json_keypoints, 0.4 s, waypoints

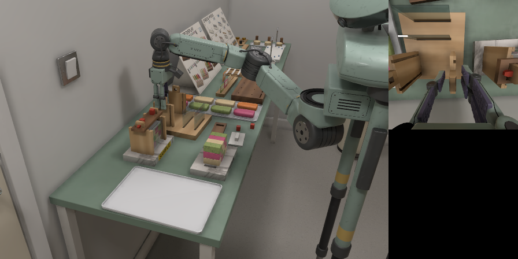R 798 -156 124, 0 0 -100, 6 100 0, 36. Base. Camera 287 972 694, 28 -83 -49, -95 -32 0
{"arm": {"points": [797.8, -155.5, 244.2, 795.9, -183.6, 124.3, 799.3, -128.1, 124.1]}, "base": [0.0, 0.0, 0.000]}

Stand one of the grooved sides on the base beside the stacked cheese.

{"arm": {"points": [798.2, -156.0, 244.4, 796.9, -165.9, 124.4, 798.2, -145.9, 124.4]}, "base": [0.0, -0.2, 0.000]}
